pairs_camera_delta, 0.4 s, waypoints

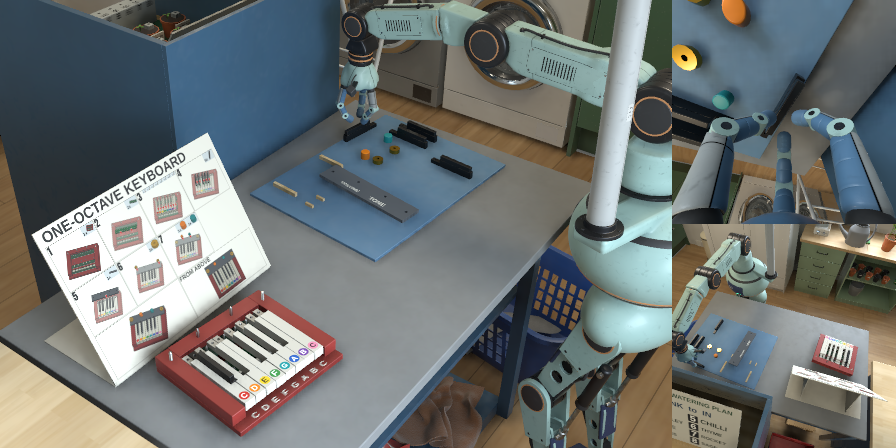R 55 -270 2220, -2 81 59, -71 -43 55, 22, tips 0 -19 147, 16 9 147, -16 10 147. Base. Camera 1140, 1 -81 -59

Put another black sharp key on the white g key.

position x=-3 y=+8 z=+5 rotation rx=+0.0 ry=-0.7 rz=+0.1 grip=-1 thumb thumb_x=+0 thumb_y=+0 thumb_z=+0 index index_x=+0 index_y=+0 index_z=+0 middle middle_x=+0 middle_y=+0 middle_z=+0 | base forward=+0 left=+0 turn_left=+0.0
